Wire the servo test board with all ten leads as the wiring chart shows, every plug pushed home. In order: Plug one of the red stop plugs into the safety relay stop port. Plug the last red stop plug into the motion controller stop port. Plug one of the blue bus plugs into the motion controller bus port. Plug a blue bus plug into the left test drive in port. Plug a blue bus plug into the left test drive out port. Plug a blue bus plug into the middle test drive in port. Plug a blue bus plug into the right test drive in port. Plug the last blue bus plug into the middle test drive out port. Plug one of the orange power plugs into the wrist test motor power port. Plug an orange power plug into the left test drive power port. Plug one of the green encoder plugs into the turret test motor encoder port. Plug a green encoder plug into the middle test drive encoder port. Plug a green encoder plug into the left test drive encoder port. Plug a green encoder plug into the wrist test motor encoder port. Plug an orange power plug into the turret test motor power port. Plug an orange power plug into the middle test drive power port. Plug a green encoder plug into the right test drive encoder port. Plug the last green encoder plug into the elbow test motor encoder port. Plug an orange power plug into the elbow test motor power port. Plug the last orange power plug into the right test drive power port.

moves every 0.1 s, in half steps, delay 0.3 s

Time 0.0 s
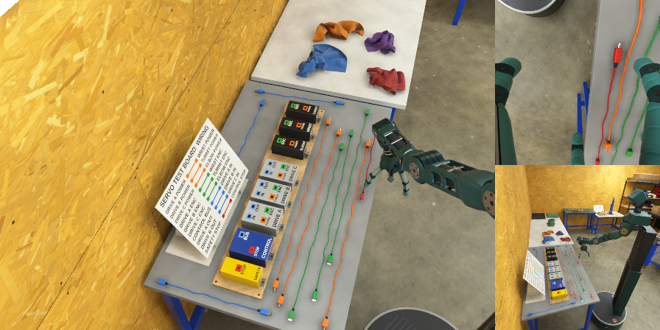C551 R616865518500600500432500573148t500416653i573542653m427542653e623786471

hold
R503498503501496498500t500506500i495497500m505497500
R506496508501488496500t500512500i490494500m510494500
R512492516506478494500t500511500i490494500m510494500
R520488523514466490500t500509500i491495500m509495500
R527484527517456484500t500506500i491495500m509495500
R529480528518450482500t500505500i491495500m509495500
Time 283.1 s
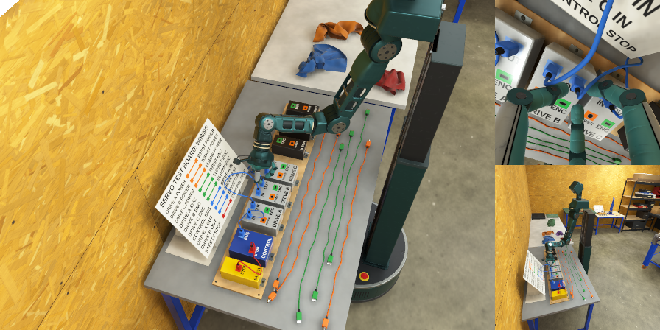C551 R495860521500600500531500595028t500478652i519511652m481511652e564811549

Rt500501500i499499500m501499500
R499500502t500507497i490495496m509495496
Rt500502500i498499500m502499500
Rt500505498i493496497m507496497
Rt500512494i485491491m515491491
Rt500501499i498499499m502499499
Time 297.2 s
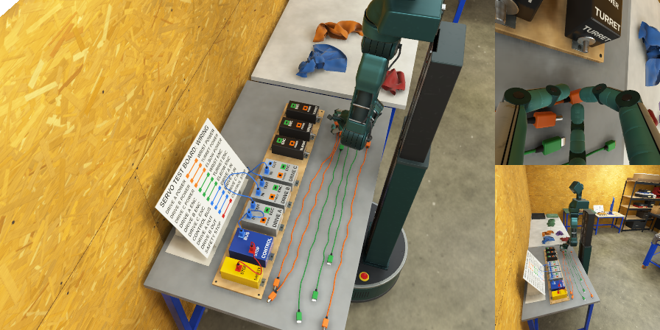C551 R579878608469571564563465569018t500480649i510506648m483510651e579811528

Rt500498501i505503502m498501501
R500498500500502500500i503502501
R498486499502504501500t500499501
R496474499504508499500
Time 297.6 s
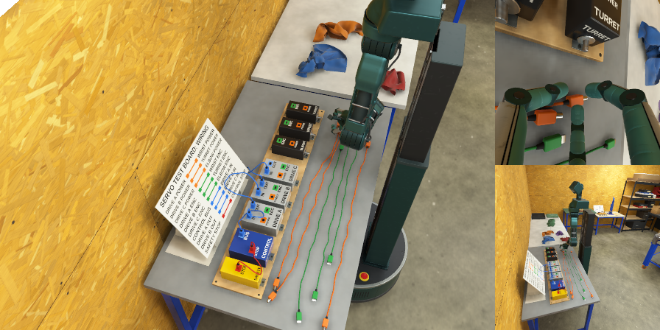C551 R579878608469571564563465569029t500477652i519511652m480511652e578811528

R494472494506516500500
R492480493506524502500
R490504491505526504500
R492526491503524503500
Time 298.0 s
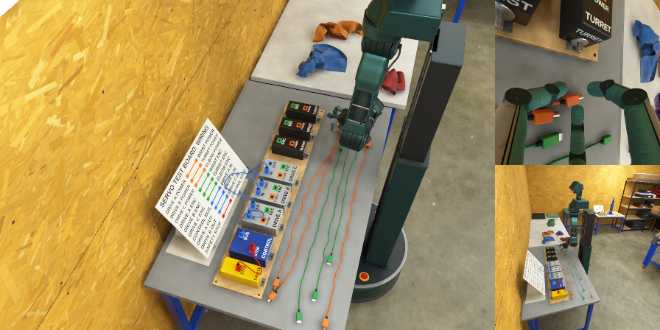C551 R579874608473569567566463566031t500476653i520512652m479512652e577810525

R496532493502518501500
R501526498
R501516498500502500500
hold
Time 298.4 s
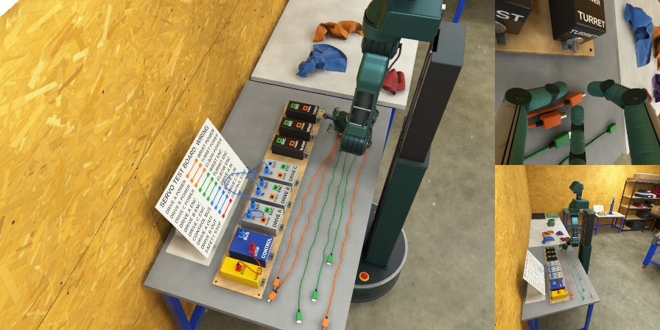C551 R577876606484567572577463552031t500476653i520512652m479512652e577806518

hold
hold
B497500495
B487500482
B474501463
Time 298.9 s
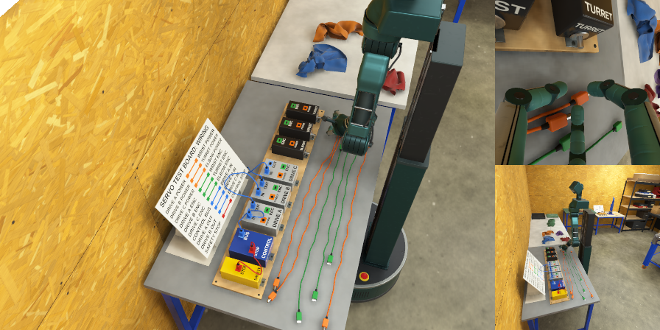C551 R577879606485567573578462550031t500476653i520512652m479512652e578806517

R506498500 B463502448
B458502440
B458502441
R501500498500502500500 B463502448
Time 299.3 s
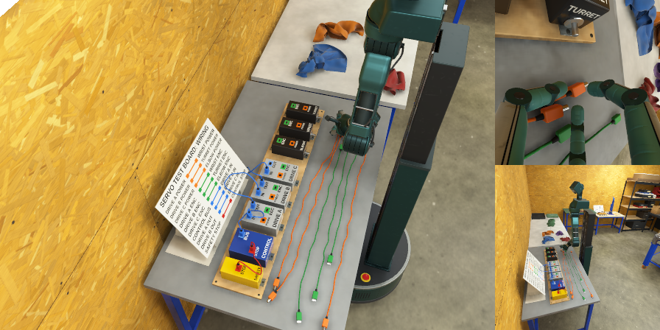C551 R584879606490567573580462546031t500476653i520512652m479512652e581806517

B474501464
B488500484
hold
hold
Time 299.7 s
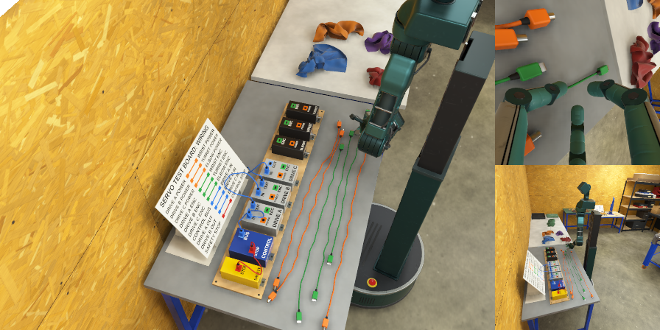C551 R612878603502567574587463531031t500476653i520512652m479512652e592806516

R497500503500498500500
hold
hold
hold
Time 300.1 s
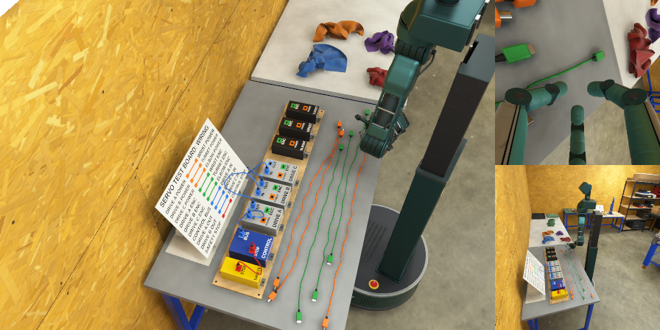C551 R616879602505567574588462528031t500476653i520512652m479512652e594806515

hold
hold
R497496503499494496500
R498488506497484491500
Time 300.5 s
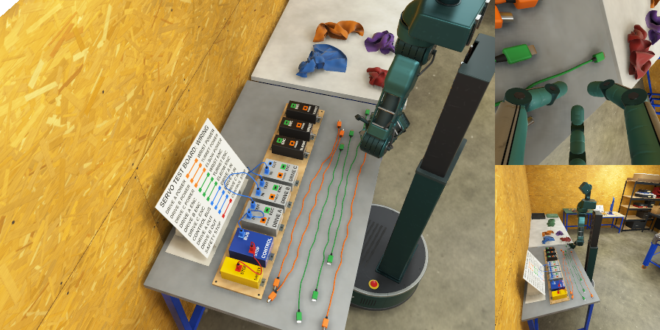C551 R616878602504567574588463529031t500476653i520512652m479512652e594806515

R498480508495472484500
R495476511494462479500
R491476516494456473500
R488476517493452469500
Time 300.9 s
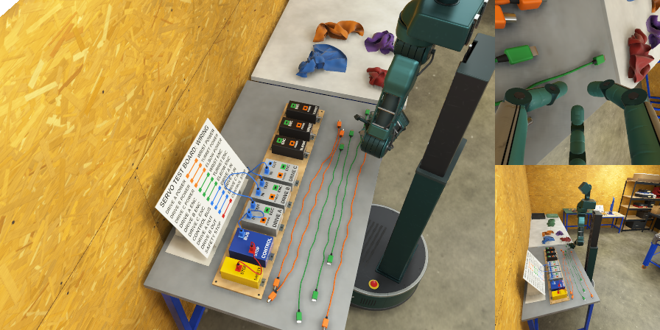C551 R615878602502568574585460534031t500476653i520512652m479512652e595807515

R488478517492450466500
R489482515492450466500
R489486515493450467500
R487488515493450467500
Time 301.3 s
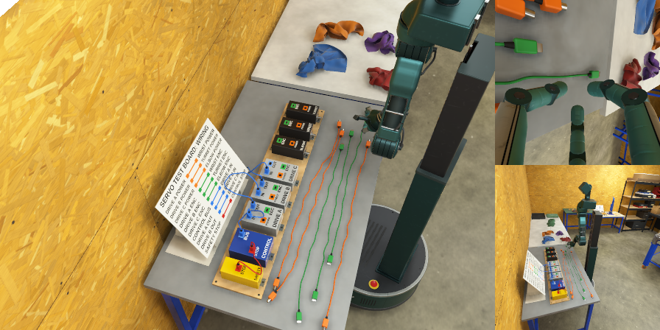C551 R613873605493571570561448560031t500476653i520512652m479512652e605809515

R485490514494450465500
R483492514495452463500
R483494514495452463500
R482496511497452463500
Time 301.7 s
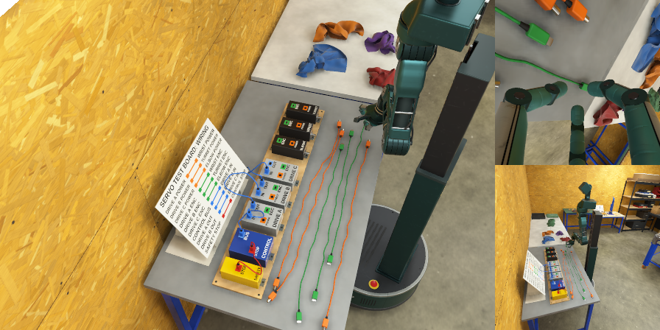C551 R611869608487577562521441578031t500476653i520512652m479512652e614812520

R481498507498452464500
R481498507498452464500
R482496505499452462500
R480498502501452463500
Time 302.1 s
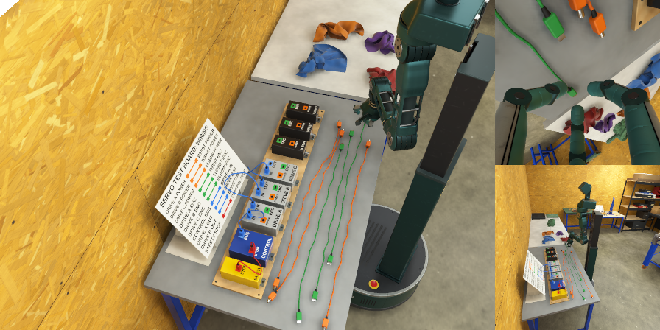C551 R607868610488583555476444579031t500476653i520512652m479512652e621814528

R479498502501454463500
R479498500503454461500
R479500500503452461500
R480502498503452461500
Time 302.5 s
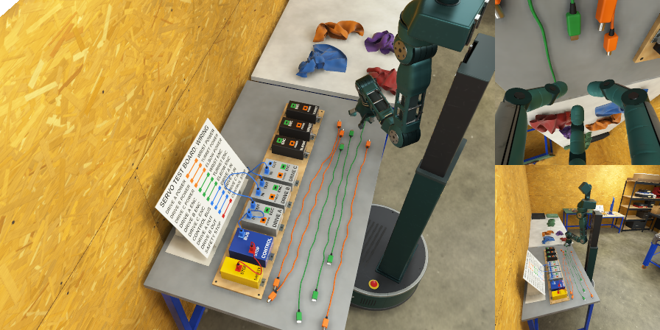C551 R603868611492585551436456563031t500476653i520512652m479512652e624815533

R478500497503454461500
R478500495505454462500
R479502494503454463500
R479504494503452461500
